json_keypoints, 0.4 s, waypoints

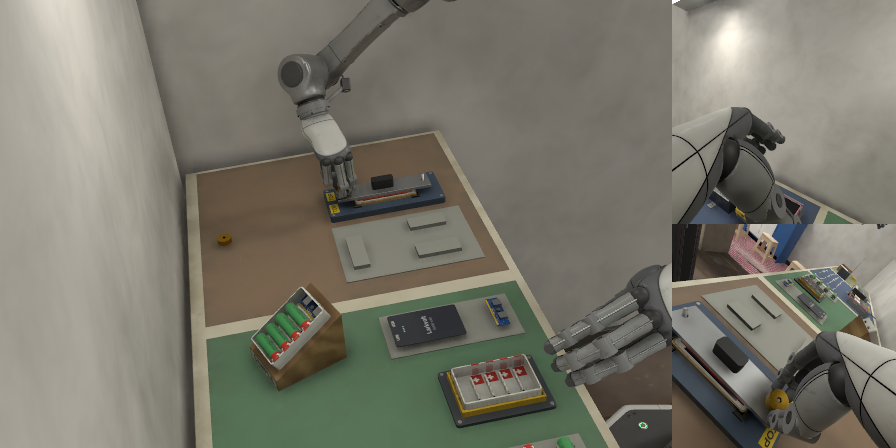R 330 -684 49, 0 0 -100, 31 95 0, 18, tips 15 31 134, 26 67 136, 7 64 135, -11 43 68. L 611 67 340, 53 -61 -59, -85 -35 -40, 104, tips 9 10 133, 25 -112 135, 7 -113 135, -11 -113 131. Base. Camera 1149 425 944, -48 -66 -58, -76 64 -10
{"right": {"points": [329.9, -683.7, 169.0, 323.9, -702.2, 49.1, 335.8, -666.1, 48.9], "thumb": [15.4, 31.3, 134.3], "index": [26.3, 67.0, 135.6], "middle": [6.6, 64.1, 134.9], "ring": [-10.6, 43.3, 67.9]}, "left": {"points": [547.2, 140.1, 410.7, 558.7, 45.5, 315.1, 663.3, 88.4, 365.1], "thumb": [8.8, 9.9, 133.1], "index": [24.9, -112.5, 134.8], "middle": [6.5, -112.5, 135.3], "ring": [-11.3, -113.2, 131.3]}, "base": [0.0, 0.0, 0.000]}

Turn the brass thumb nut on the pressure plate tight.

{"right": {"points": [329.5, -682.6, 169.9, 320.9, -690.6, 50.0, 337.4, -675.3, 49.9], "thumb": [18.3, 62.2, 122.4], "index": [23.4, 51.0, 129.6], "middle": [6.3, 50.9, 128.6], "ring": [-10.6, 44.4, 63.0]}, "left": {"points": [546.3, 141.0, 411.2, 557.7, 46.5, 315.5, 662.4, 89.4, 365.6]}, "base": [-0.1, 0.2, 0.000]}
